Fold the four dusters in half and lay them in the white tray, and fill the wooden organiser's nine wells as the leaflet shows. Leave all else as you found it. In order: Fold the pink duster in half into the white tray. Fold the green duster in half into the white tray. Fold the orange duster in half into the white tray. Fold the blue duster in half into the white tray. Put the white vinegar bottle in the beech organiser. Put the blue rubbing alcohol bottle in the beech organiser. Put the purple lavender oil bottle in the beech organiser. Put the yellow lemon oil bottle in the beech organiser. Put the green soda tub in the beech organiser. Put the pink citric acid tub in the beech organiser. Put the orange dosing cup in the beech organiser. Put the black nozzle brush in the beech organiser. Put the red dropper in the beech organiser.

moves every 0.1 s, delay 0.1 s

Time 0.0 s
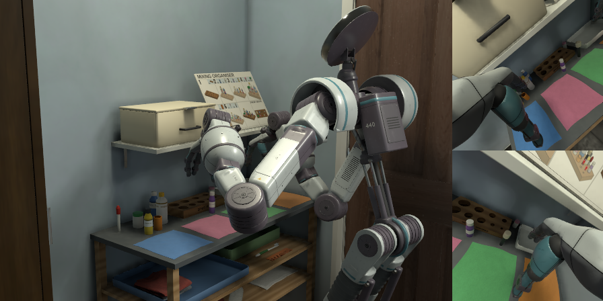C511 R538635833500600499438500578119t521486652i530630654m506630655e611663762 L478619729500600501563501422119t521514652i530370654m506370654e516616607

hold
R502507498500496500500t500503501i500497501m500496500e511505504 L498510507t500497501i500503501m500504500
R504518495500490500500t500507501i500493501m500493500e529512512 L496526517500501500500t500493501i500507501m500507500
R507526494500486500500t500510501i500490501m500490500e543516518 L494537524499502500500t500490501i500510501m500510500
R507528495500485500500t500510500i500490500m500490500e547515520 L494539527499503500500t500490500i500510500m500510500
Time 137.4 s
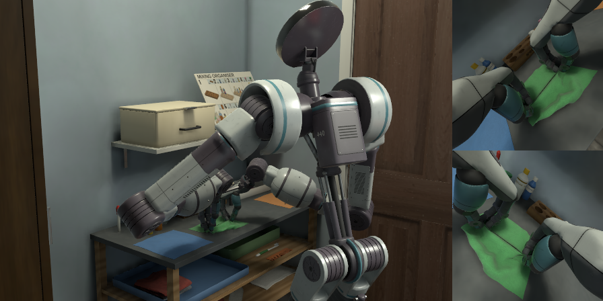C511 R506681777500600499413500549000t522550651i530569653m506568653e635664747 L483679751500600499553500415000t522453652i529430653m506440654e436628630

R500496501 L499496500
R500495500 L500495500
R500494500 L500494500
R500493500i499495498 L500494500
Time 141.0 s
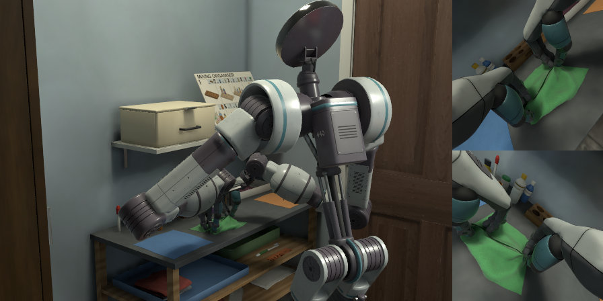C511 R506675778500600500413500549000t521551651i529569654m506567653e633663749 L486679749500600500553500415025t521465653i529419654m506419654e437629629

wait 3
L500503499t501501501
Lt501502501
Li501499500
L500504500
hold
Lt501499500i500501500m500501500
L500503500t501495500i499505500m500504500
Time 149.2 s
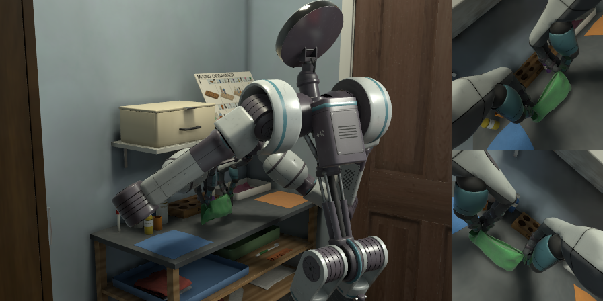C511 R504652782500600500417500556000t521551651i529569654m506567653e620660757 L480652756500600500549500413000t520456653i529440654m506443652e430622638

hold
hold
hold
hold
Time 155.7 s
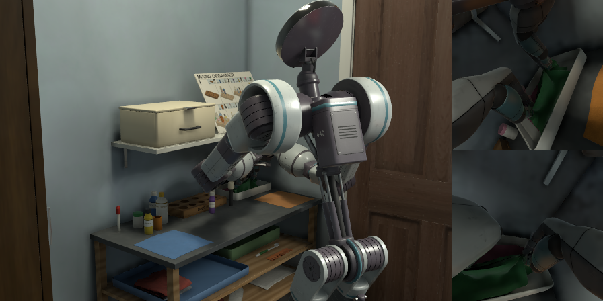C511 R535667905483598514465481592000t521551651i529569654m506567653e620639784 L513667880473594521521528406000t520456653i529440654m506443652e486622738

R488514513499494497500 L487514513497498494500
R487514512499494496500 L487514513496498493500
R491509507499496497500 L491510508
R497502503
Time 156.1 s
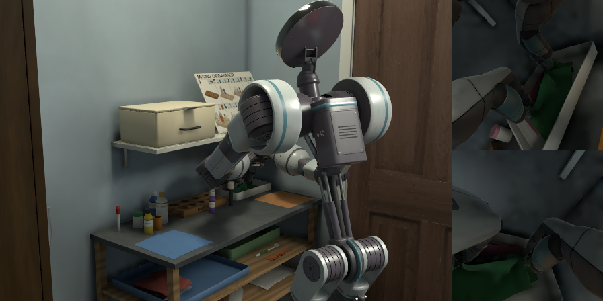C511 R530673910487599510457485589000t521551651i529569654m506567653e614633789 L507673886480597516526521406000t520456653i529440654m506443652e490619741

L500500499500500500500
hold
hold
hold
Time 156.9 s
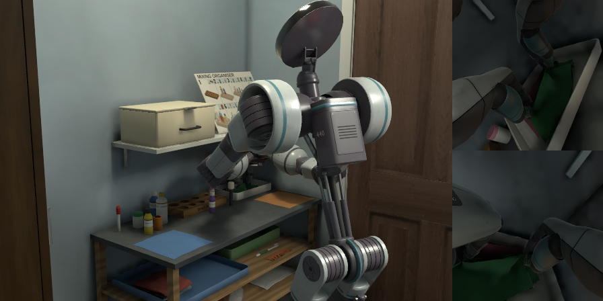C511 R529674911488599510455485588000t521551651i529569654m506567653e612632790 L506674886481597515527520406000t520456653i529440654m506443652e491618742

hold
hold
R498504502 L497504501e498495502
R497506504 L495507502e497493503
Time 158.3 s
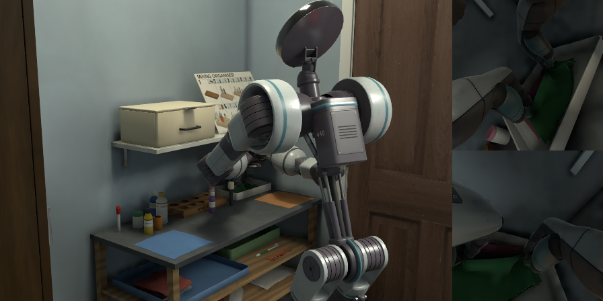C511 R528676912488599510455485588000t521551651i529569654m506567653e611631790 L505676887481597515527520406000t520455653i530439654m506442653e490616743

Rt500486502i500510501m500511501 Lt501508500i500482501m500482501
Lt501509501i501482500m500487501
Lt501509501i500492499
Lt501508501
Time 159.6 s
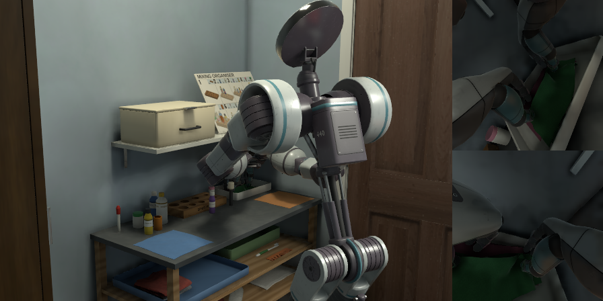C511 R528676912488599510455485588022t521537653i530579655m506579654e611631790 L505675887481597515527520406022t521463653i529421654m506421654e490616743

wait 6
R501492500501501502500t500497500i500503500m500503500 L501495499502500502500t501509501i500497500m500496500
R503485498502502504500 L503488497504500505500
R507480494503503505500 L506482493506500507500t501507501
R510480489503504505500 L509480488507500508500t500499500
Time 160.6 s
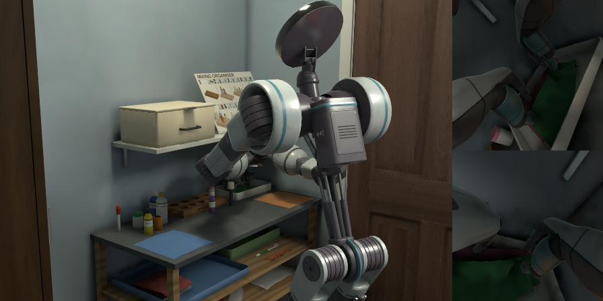C511 R529672912485598512458482589027t521534653i530581655m506582654e612632789 L506672887477595519526525407033t522471654i529418654m506418654e489617742

R513484487503504505500 L510484484506500508500t499495499
R512489486502504505500 L512488483505500507500e489507490
R512492486502504504500 L511491484504500506500
R511493486502503504500 L511491484504500505500
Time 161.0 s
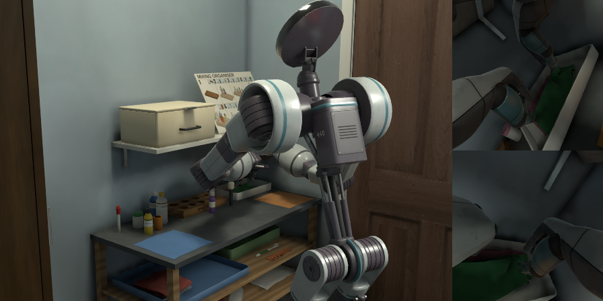C511 R533665906478596517465476590028t521534653i530582655m506582654e620639784 L510665880467590527523535409030t521468653i529418654m506417654e484621737

R512494484501502503500e518511488 L510494482t500499500
R513496482500502501500e518509489 L511496481
R512497481 L511496481
R511498481499501500500 L510497480
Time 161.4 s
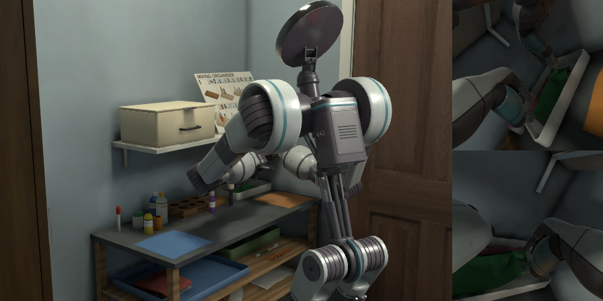C511 R538662899476595520469473591028t521534653i530582655m506582654e627644778 L514662873464588530521539410029t521467653i529418654m506417654e481624733

R511498482499502500500 L510498480
R511497482 L511497480e494505492
R511498479498500499500 L509497477498499498500e492505491
R510498477497498497500 L507497475497499496500e491506489
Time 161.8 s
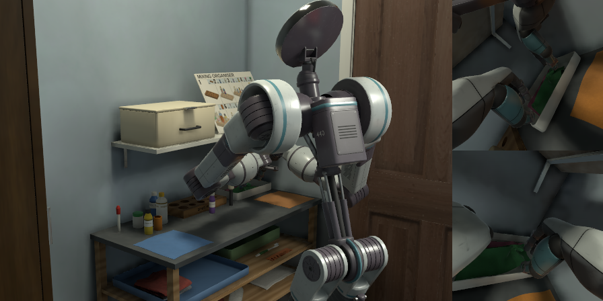C511 R543661891476595520470473592028t521534653i530582655m506582654e633648773 L519661864464588529521539410029t522466653i529418654m506417654e478627729

R509498476497498496500 L507498473496499495500e491507488
R509498475497498495500 L506497473496499495500e492506489
R509499475497497495500 L506498473495499495500
R508498476497497496500 L507498474495499495500
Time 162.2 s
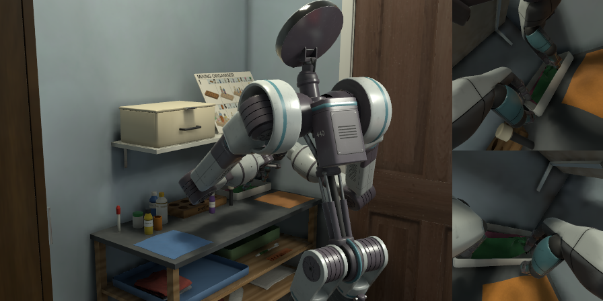C511 R547660881481597516466479592028t521534653i530582655m506582654e639650769 L522660853470592525525533409029t522466653i529418654m506417654e474630724

R507501477497496496500 L505501475495498495500
R505503478497494496500 L503503476496497494500
R504505479497493495500 L502504477496497494500e495506489
R504505479497493495500 L501504477495497494500
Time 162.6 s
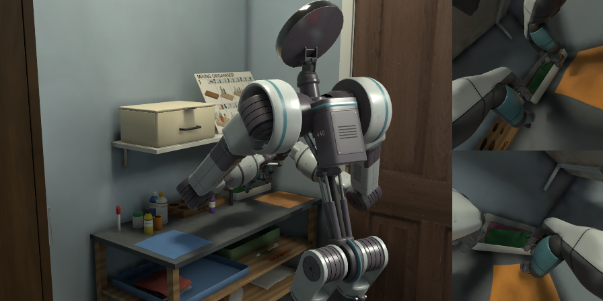C511 R550661871486598511459484590028t521534653i530582655m506582654e645650767 L524661842477596519530525408029t522466653i529418654m506417654e472633719

R504504479497494496500 L501504477495497494500
R504506478497494496500 L503505477496497494500
R503504478497493496500 L503504477496497495500
R504503480497494496500 L502504478496497495500
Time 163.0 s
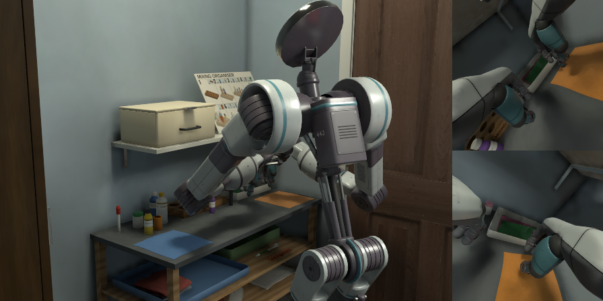C511 R552663861492599507450490586028t521534653i530582655m506582654e650650765 L525663832485598512536517408029t522466653i529418654m506417654e471637713

R502502488498496497500 L500502487497498496500
L500502495
R500501500 L500500500499500500500e498497503
hold
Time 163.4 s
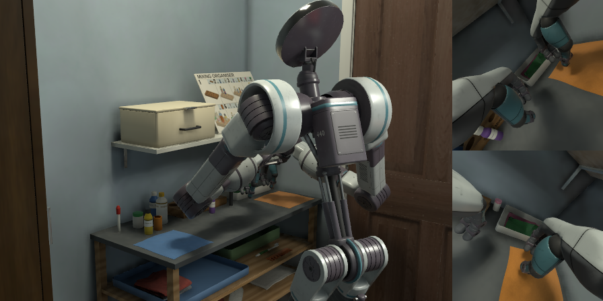C511 R553663857495600504445493584028t521534653i530582655m506582654e653649765 L526664827489599509538512409029t522466653i529418654m506417654e470639710

hold
hold
hold
hold
L501500500
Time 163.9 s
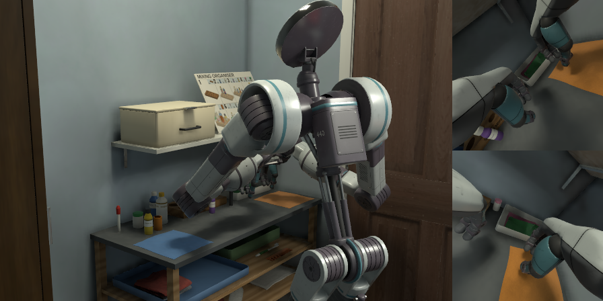C511 R553664857495600504446494584028t521534653i530582655m506582654e653649765 L526663827489599508538512408029t522466653i529418654m506417654e470638710

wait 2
L500500499
hold
R502502498 L497501494
R505507495499499499500 L491501483499498498500
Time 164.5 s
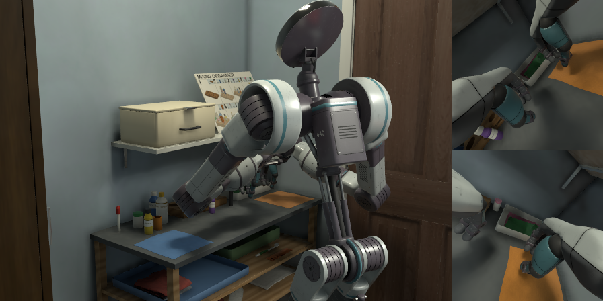C511 R553664857495600504446494584028t521534653i530582655m506582654e653649765 L526663827489599508538512408029t522466653i529418654m506417654e470638710

R508511492499498498500 L487502474498497497500
R509512491498497498500 L486501472498497497500
R509512491498497498500 L486501472497497497500e486503479
R509512492498498498500 L486502472497497497500e486502479
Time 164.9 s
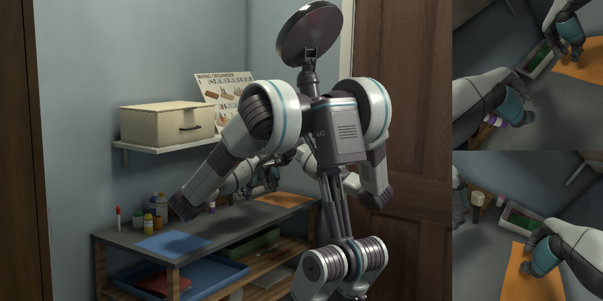C511 R556668854497600503443496582028t521534653i530582655m506582654e657650763 L522664817492599506542509410029t522466653i529418654m506417654e466641703

R507511493499498498500 L484502471497497497500e484502475
R505509496499499498500 L480503468498498498500e482501470
R502507498499499499500 L476501466498498498500e478499467
R501508499 L475502464e478498464
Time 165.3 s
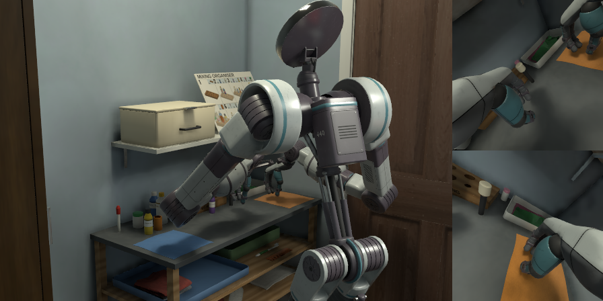C511 R560672851499600501441499581028t521534653i530582655m506582654e660650761 L515665805496600503545505411029t522466653i529418654m506417654e459642692

R501509499 L475503465498499499500e478497463
R502507499500500499500 L476502465498499499500e479495463
R502508499499499499500 L476503465498498499500e479493462
R502508499 L475502465499498498500
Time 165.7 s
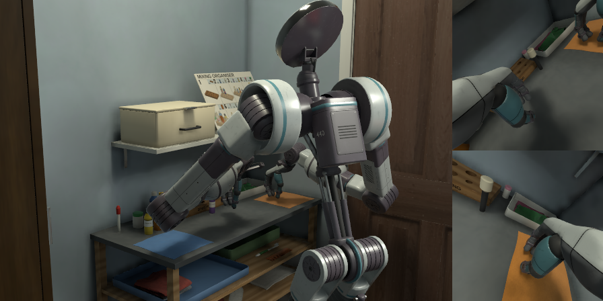C511 R560675851500600500440500580028t521534653i530582655m506582654e660650760 L505666789498600501547502412029t522466653i529418654m506417654e449640676

R501506499 L481502473499499499500
L491502486
L498500498499500500500
hold
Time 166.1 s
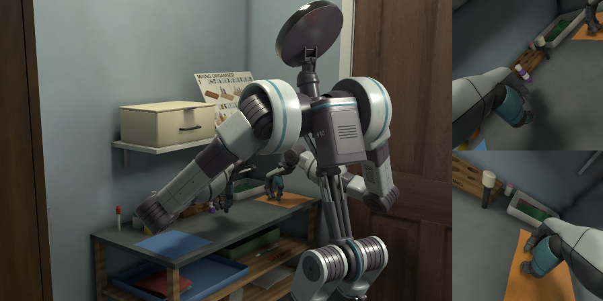C511 R560678850500600499440501580028t521534653i530582655m506582654e661650759 L497666778500600501548501412029t522466653i529418654m506417654e443637663

hold
R500505500
R500508500 L500500499
R500507500
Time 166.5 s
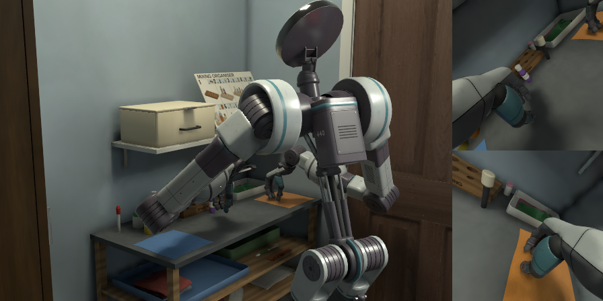C511 R561678850500600499440501580028t521534653i530582655m506582654e661650759 L497666779500600500548500412029t522466653i529418654m506417654e443637663

hold
hold
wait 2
R500501500
R500503500
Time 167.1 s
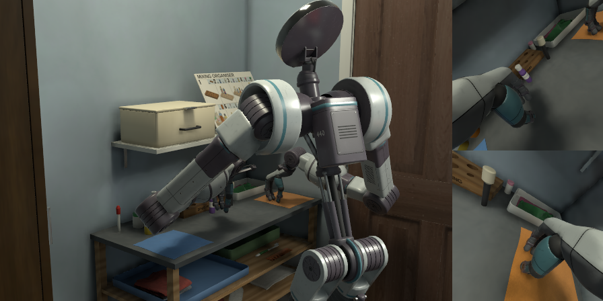C511 R561680850501600499440501580028t521534653i530582655m506582654e661651759 L497666778500600500548500412029t522466653i529418654m506417654e443637663

R500504500
R500503500
R500503499
hold
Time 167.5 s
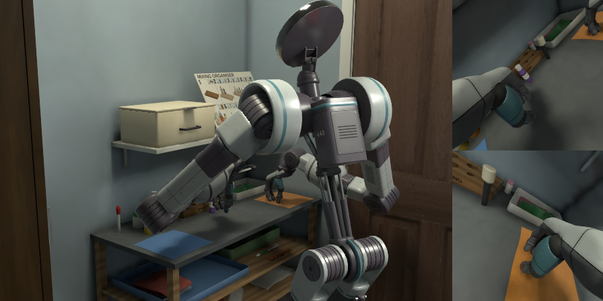C511 R561681850500600499440501580028t521534653i529582654m506582654e661651758 L497666778500600500548500412029t522466653i529418654m506417654e443637663

Ri501501500
R500504500
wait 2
R499503498i500501501
R493503491
R487504483
R484504478
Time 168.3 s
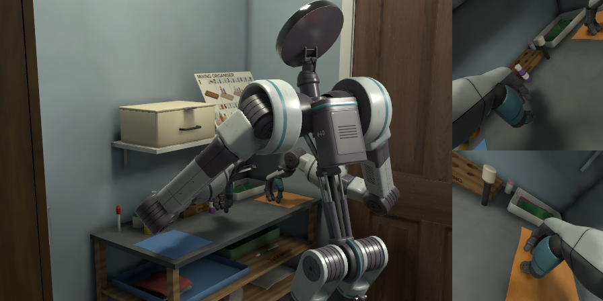C511 R560681849500600499440501580028t521534653i530582655m506582654e660651758 L498667778500600500548500412029t522466653i529418654m506417654e443637663

R483503477
R483504477
R483504478
R483504478
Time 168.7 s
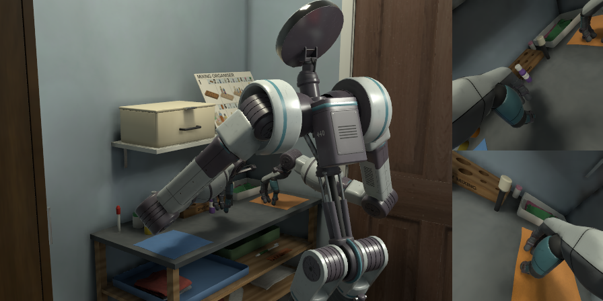C511 R553681841500600500440500580028t521534653i530583655m506582654e658654755 L497667778500600500548500412029t522466653i529418654m506417654e443637663

R483504478
R483504478
R483504477i501499499
R483504477
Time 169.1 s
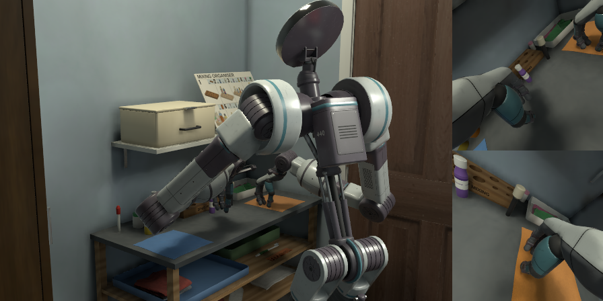C511 R547681832500600500440500580028t521534653i530583655m506582654e654657752 L497666778500600500548500412029t522466653i529418654m506417654e443637663

R483503477
R484503478
R484503478t504498501
R483503478
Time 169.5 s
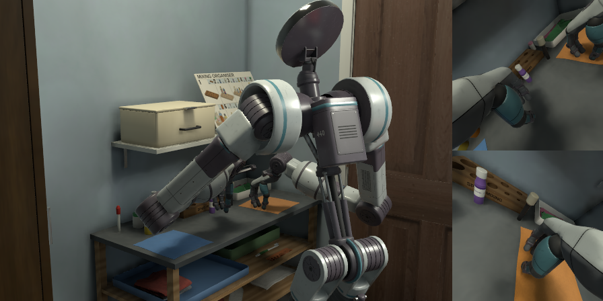C511 R540681824500600500440501580027t519535653i530582654m506582654e650660749 L497666778500600500548500412029t522466653i529418654m506417654e443637663

R483503478i500500501
R483503478t505497501
R483503477
R483504477
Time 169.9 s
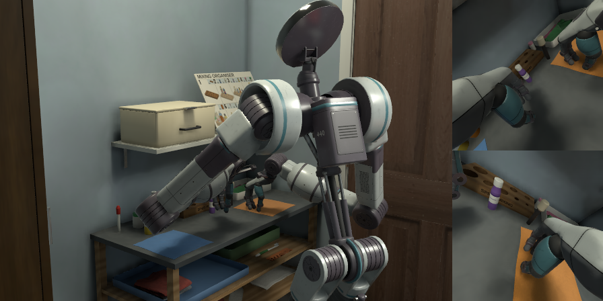C511 R534681815500600500440501580028t521534653i530582655m506582654e646662746 L497666778500600500548500412029t522466653i529418654m506417654e443637663

R485504479
R490504486i500501500
hold
hold
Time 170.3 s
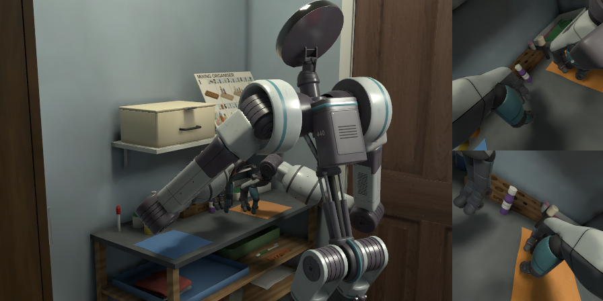C511 R528681808500600500440500580028t522533653i530582655m506582654e642664742 L497666778500600500548500412029t522466653i529418654m506417654e443637663

R499504498
R499503498
R499499498
R499495498t502499500
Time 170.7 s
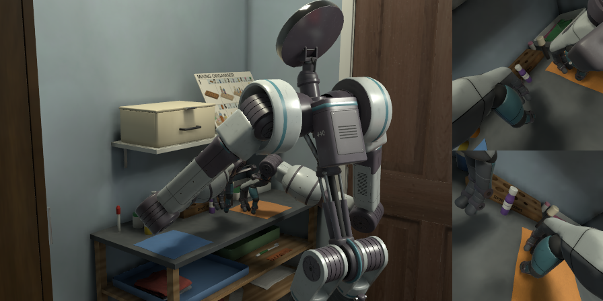C511 R528681808500600499440501580029t522533653i530582655m506582654e642664742 L497667778500600500548500412029t522466653i529418654m506417654e443637663

R499494499
Rt498501500
hold
hold
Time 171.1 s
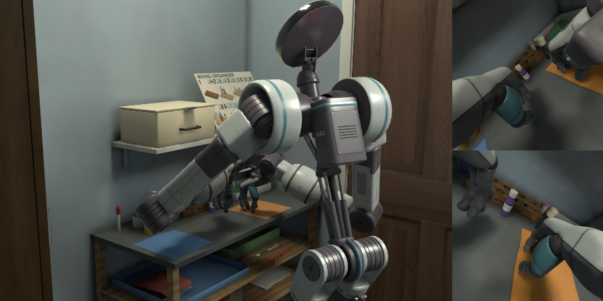C511 R528679807500600499440501580029t523533654i530583655m506582654e641664743 L497666778500600500548500412029t522466653i529418654m506417654e443637663

hold
R509497511500497499500 L511502511
R517494522500494499500 L523504522500499500500
R522492528500493500500 L529505529e522512536
R523494528499493500500 L528505529e522510536
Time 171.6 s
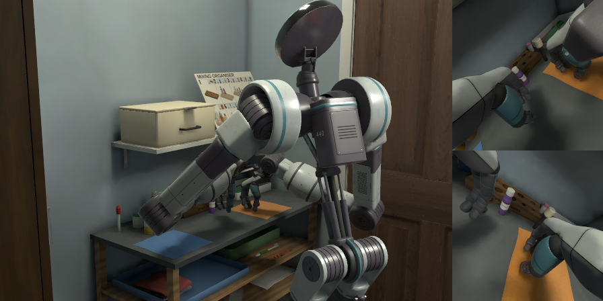C511 R531677811502600500436501577029t522533654i530583655m506582654e644662746 L502667782500600500549500413029t521466653i529418654m506417654e447640669

R522496528499493500500 L527505528500499500500e523509534
R521499528500492500500 L526507528e525509532
R523500529500492500500 L526507528501499500500e525507531
R524502530499492501500 L528509528e525506529
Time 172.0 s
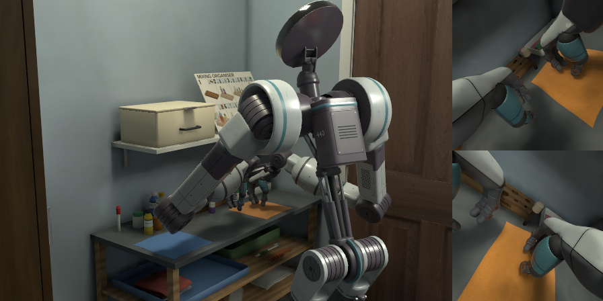C511 R540676823502600499428502570029t522533654i530583655m506582654e652657754 L513669795500600499550500413029t521466653i529418654m506417654e457644684

R524501530500492501500 L527508530501499501500e526504529
R522502528500493500500 L526509529e526503527
R517505521500495500500 L520512522501498500500e522504519
R510508513500497500500 L513515515
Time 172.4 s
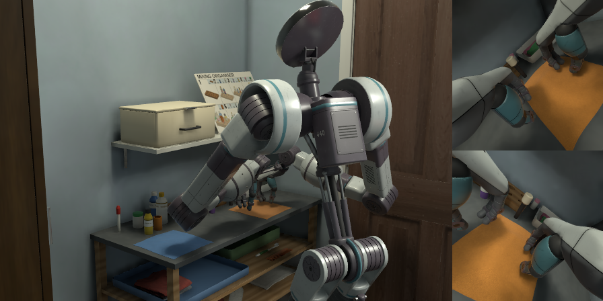C511 R550677836502600499421502561029t522533654i530583655m506582654e660650760 L524673807499600500551500414029t521466653i529418654m506417654e468646696

R504506505 L506511507
R501502501
hold
L500500499500499500500
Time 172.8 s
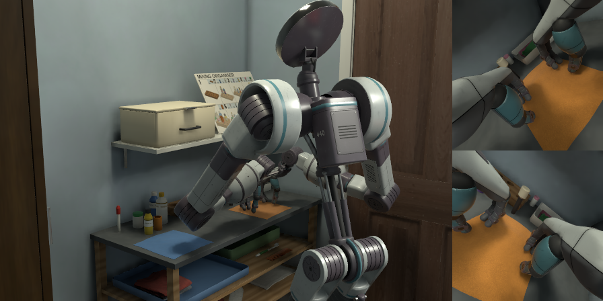C511 R553679839502600499419502559029t522533654i530583655m506582654e662649761 L528677812499600500552501415029t521466653i529418654m506417654e472647699

hold
L500500500500500500500
R500501500
R499505500 L500504500
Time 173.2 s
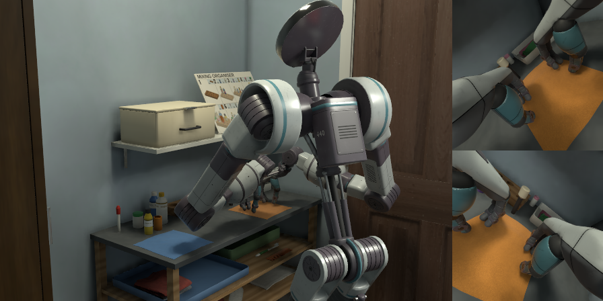C511 R553679839502600499419502559029t522533654i530583655m506582654e662649761 L528677811499600500553501415029t521466653i529418654m506417654e472647699

R499508500 L500507500
R500507499 L500507500
hold
hold
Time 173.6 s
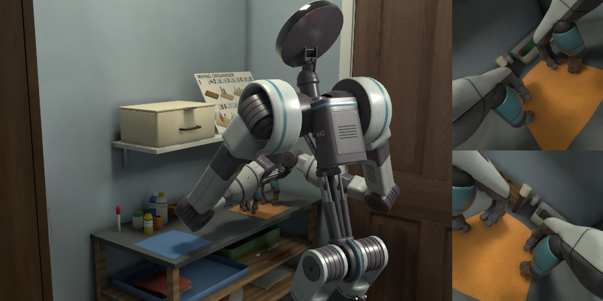C511 R553681839502600499419502559029t522533654i530583655m506582654e662649760 L528679811499600500553501415029t521467653i529418654m506417654e473648698

Ri500499500
hold
R500503500 Li501500501
hold
Ri500499500 L500503500
R500504500 L500504500
Ri500498499
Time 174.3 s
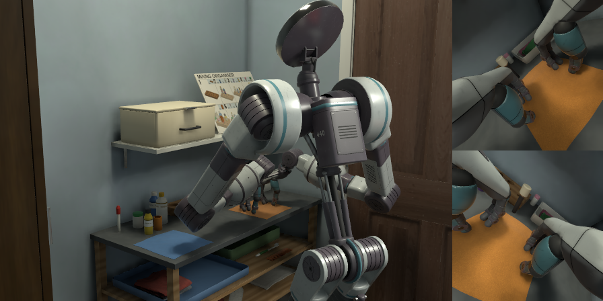C511 R553681839501600499419501559029t522533654i530583655m506582654e662649760 L528679811499600501553501415029t522467653i530418655m506417654e473648698

hold
hold
L500503501t499499500i500499500
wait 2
Rt500504500m500498501 Lt500496500i500504500m500503500
Rt500506500i500497501m500496501 Lt500495500i500505500m500505500
R500503501500499500500m500495500 Lt500494500i500506500
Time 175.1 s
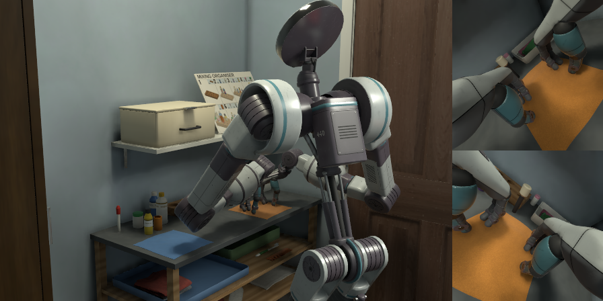C511 R553681839502600499419502559027t522534654i530582654m506582655e662649760 L528679811499600501553501415027t521466654i530419655m506419654e473648698

Rt500507499i500496500m500499499 Lt500494499i500502499m500505500
R501504500t500506500i500494500 Lt500494499m500505500
Lm500505500
Rt500504500i500493500 Lt500495500i500501500m500505500
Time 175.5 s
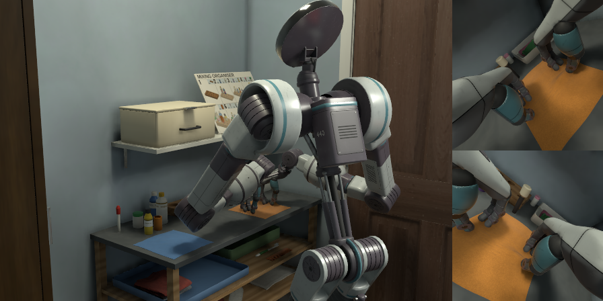C511 R552681839501600500419501558018t522541653i530579655m506580654e662649760 L528679812499600501553501415019t521461653i530420655m506425654e473648698

R501504500t500505500i500491499 Lm500505500
R501504500500500500500t499505500i500490499 Lt501500500m500505500
Rt499505499i500489498 Lm500505500
Rt500505499i500489498 L499503500501500501500m500505500
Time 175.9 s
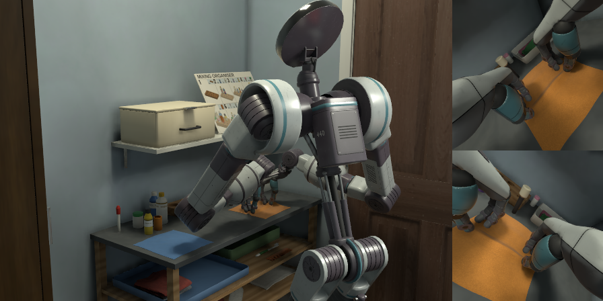C511 R552680839500600500419500559010t521548654i530575656m506581654e663650759 L528679811500600500553501415014t521460654i530420655m506432654e473648698

Rt500504500i500490499 Lm500505500
Ri500490498 L500503500t500499500m500505500
Rt500504500i500490498 Lt500496499i500502499m500500499
Rt500502499 Lt500492498i500505499m500500499
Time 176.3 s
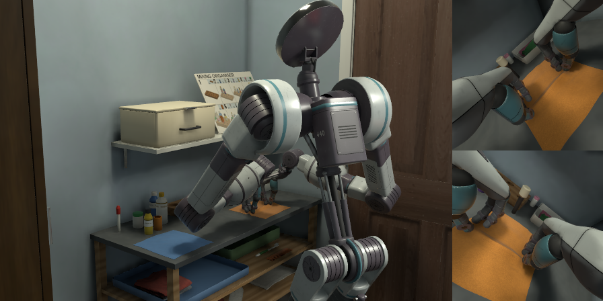C511 R553681839500600500419500559003t521551654i530568656m506581654e663650759 L528679811499600501553502415011t521460653i530421655m506437655e473648698

Rt500506498i499492497m500499500 Lt501490498i500506499m500501499
Rt501509497i499491497m500498500
R501504500
R501504500500500500500 L499503501t501495499i500502500m500501500
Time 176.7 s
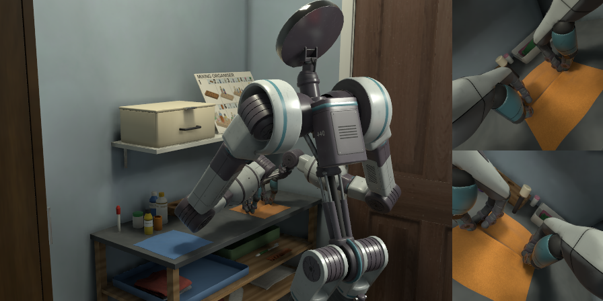C511 R553681839500600500419500559000t521553653i530564655m506580654e663650759 L528679811499600501553501415002t521454652i530427654m506438653e473648698

Rm500499500 Lm500501500
Lt500495499m500502500
Ri499491497 Li500502500
L499504501i500502499m500502499
Lt500495498m500503499
hold
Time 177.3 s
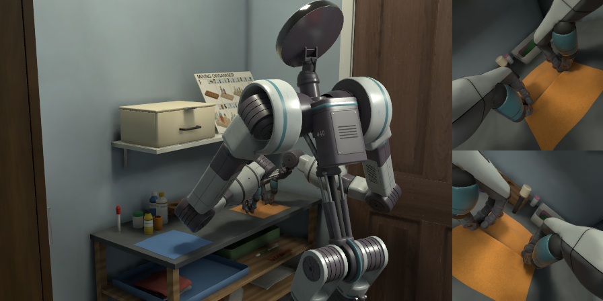C511 R553681839500600500419500559000t520553653i530564655m506578654e663650759 L528679811499600501553502415000t522451652i530430653m505439654e473648698

L499503500
Lt500496499
hold
L499503500
Li500501500
Lt499499500
hold
